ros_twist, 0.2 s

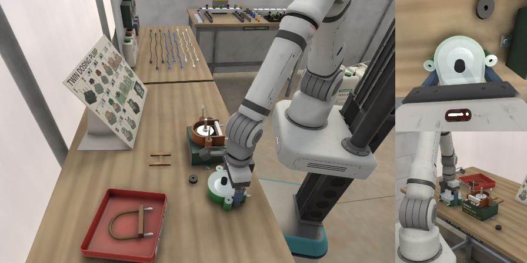R 338 378 19, 0 -1 -100, 30 -95 1, 92. Base. Camera 388 801 575, 10 -76 -64, -99 -16 3

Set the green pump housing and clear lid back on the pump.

twist: {linear: {x: 0.004, y: -0.002, z: 0.088}, angular: {x: 0.00, y: 0.00, z: 0.00}}
gripper: {position: 0.082}
cmd_vel: {linear: {x: 0.000, y: 0.000}, angular: {z: 0.00}}
